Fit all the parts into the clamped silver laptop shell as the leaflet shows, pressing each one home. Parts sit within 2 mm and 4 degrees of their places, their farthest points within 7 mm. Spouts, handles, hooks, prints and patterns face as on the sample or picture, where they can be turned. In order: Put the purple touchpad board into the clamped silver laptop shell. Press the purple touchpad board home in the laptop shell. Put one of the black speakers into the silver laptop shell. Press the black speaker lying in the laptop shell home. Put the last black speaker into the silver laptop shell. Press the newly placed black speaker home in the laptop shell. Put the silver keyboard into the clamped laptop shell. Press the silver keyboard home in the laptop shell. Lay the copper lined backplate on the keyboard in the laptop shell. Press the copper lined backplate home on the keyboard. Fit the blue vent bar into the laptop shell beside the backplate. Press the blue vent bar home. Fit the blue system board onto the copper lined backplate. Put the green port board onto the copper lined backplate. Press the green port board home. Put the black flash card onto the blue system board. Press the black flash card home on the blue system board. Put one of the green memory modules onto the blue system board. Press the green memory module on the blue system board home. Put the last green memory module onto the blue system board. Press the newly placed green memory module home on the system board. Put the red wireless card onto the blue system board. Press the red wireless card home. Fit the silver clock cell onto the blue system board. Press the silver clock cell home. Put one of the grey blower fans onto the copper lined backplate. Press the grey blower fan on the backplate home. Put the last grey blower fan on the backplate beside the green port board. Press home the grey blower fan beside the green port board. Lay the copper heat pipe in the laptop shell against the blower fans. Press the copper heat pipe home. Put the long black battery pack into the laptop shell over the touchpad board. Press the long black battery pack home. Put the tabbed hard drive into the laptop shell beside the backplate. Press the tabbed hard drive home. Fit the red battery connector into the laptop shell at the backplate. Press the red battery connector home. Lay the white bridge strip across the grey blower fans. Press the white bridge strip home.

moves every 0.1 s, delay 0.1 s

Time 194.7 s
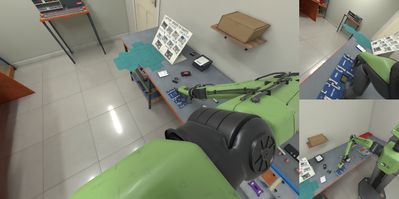C559 R555665354497600504447495585029t516516607i516578608m506543574r490540566e606565298

R500502500
R500507500e500507501
R500513500e500513501
R500514500e500514501
R499509501e500509501
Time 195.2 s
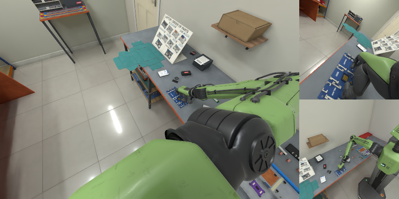C559 R555665354497600504447495585029t516516607i516578608m506543574r490540566e606565298

Re500503501
hold
R501502500
hold
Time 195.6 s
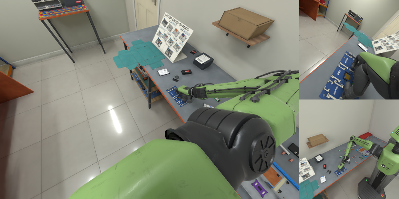C559 R555665355498600504447496585029t515517607i516578608m506543574r490540566e606564300

Rt501499500
Rt501501500i500497500
Rt501505500i500495500
Ri501495500
Rt501505500i500499500
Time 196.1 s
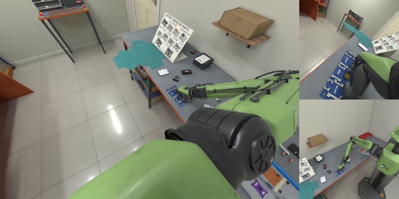C559 R555665355498600503447496585025t516519606i516575608m506543574r490540566e606564299

hold
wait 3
Rt500498500
Rt500501500i501496499m500500499r500500499
Rm500500497r500500497
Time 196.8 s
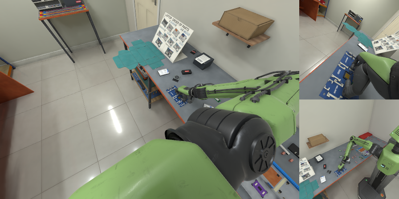C559 R555665355498600504447496585023t516521606i516575607m506543574r490540566e606564299

Rt500502500
Rt500503500i500496499m500500497r500500497
Ri500496499m500500497r500501498
Rt501503500
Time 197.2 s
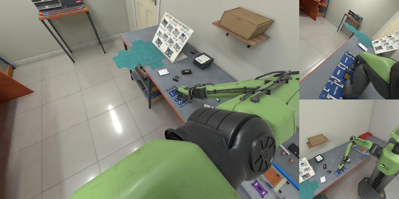C559 R555665355498600504447496585022t516522606i517574607m506543571r490540562e606564299

Rt501503500i501496500
R500496500r500500499e500497499
R500489500e501489498
R500480499t500504499i500497499e500480501
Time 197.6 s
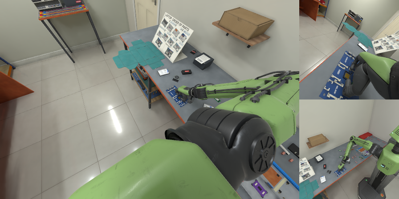C559 R555665354498600504447496585017t517524606i518569607m506543569r490541561e606564299

R500474499t500504499i500496499m500500499e499474503
R500473499t500500501i499500501m500500504r500499504e499473503
R500500500500500500500t501502501i500497502m500500506r500499505e502502492
Rt501502501i500497502e500511499
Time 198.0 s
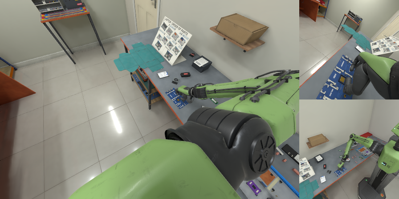C559 R555665355498600503447496585013t517527606i517567607m506543570r490540563e606565298

Rt501504500i501495500r500500502
Rt500504500i501494500
Ri501494500
Rt500502500i501495500
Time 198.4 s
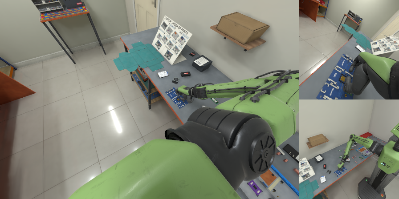C559 R555665354498600503447496585007t518530606i518562608m506543574r490540566e606564299

Rt500502500i500495500
R500500500t500503500i500495500
Rt500503500i500495500
Rt500504500i501495500
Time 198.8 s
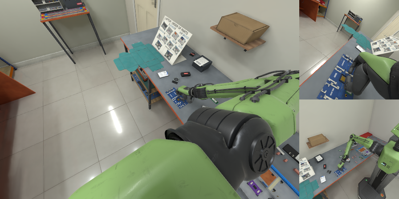C559 R555665354498600503447496585000t518534607i519555608m506543574r490540566e606564299

Rt500501500i500501500
Rt499492500i498514499
Rt499483501i497522499
Rt497483501i497521499
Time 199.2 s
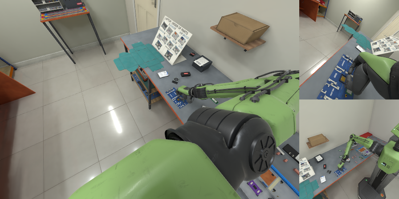C559 R555665355498600503447496585000t518534607i519556608m506543574r490540566e606564299

Rt499488501
Rt498494499
hold
Rt500499499
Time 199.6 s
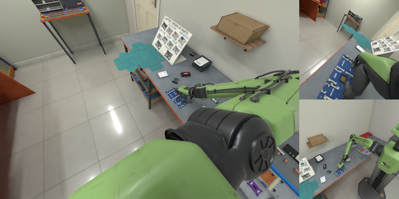C559 R555665355498600503447496585029t515517607i516577607m506543574r490540566e606564299

Rt501500500
hold
hold
R498499501500499500500
R497498501501498500500
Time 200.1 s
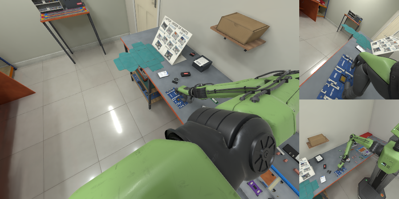C559 R554665355498600503447496585029t516516607i516577607m506543574r490540566e606564300

R498498501
hold
R500499500
hold
R500500500
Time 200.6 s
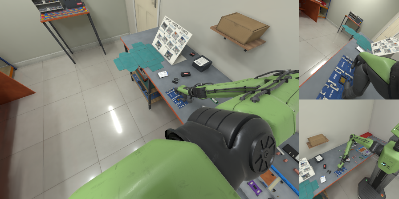C559 R554664355498600504446495584029t516516607i516577607m506543574r490540566e606564300

R500505500e500505501
R500513500e500512501
R500519500e500518501
R499519500e500518501
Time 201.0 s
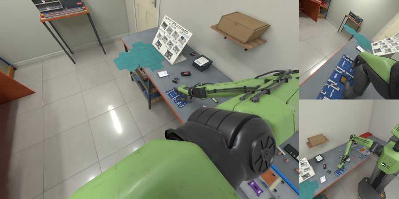C559 R554664355498600504446495584029t516516607i516577607m506543574r490540566e606565300

R499513500e500513501
hold
hold
hold
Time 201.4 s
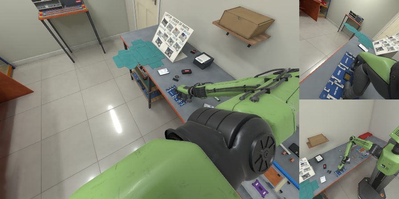C559 R554664355498600504446496584028t515517607i516577607m506543574r490540566e606563301

Rt501499500
Rt501498500
Rt502505500i501495500
Rt501505500
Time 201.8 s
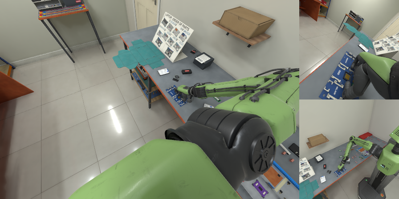C559 R554664355498600504446496584028t516517606i516577607m506543574r490540566e606563301

Ri501495500
Ri500499500
hold
Rt501503500
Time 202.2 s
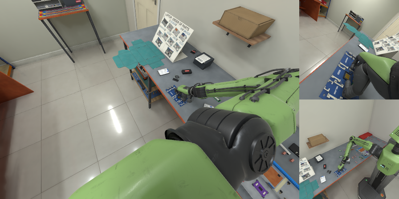C559 R554664355498600504446496584023t516521606i516575608m506543574r490540566e606563300

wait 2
Rt500498500
Rt500501500i501495499m500500498r500500499
Rt500505499i501492498m500500497r500500497
Rt500502500i500496499m500500497
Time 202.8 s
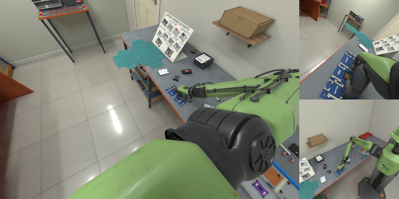C559 R554664355498600504446495584022t516521606i517574608m506543573r490540565e606563300

Rt500504500i500495499m500500497r500500497
Rm500500497r500500497
Rt501505499i501494498m500500497
Rt501506499i501493498m500500497r500501498
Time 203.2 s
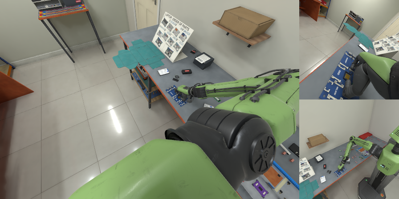C559 R554664355498600504446495584022t516522606i516574608m506544570r490540561e606563300

hold
R501500500t501507499i501492498m500500497r500501498
R501497500t501508498i501491497r500501498
R501495500
R500495499t501509498i501490497m500501498r500501498
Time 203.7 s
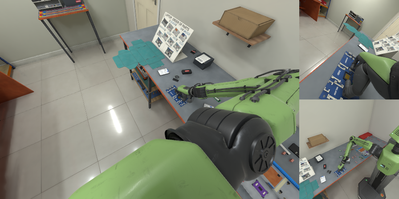C559 R554664355498600504446495584022t516521606i516573608m506544565r490542558e606563299

hold
R499499500
hold
hold
